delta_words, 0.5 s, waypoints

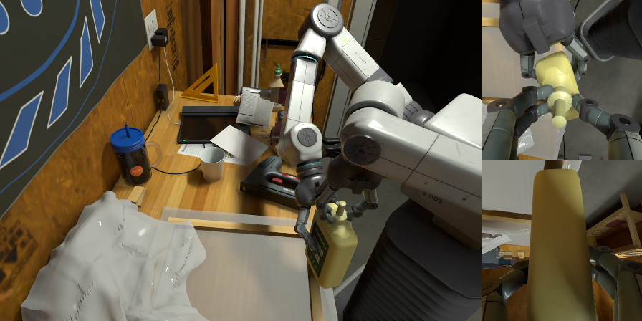R 203 605 415, 23 58 -78, 96 -1 27, 47, tips 0 -34 145, 12 30 146, -12 30 146. L 203 500 412, 0 100 0, 100 0 -10, 20, tips 0 19 144, 12 -18 146, -12 -19 146. Camera 754, 1 66 75, 100 -2 0

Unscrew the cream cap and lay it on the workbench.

R up 1 tipaway 0 close 15t500538484i500467488m500468488 L left 5 up 1 near 1 ccw 9 close 15t500465479i500528487m500530486
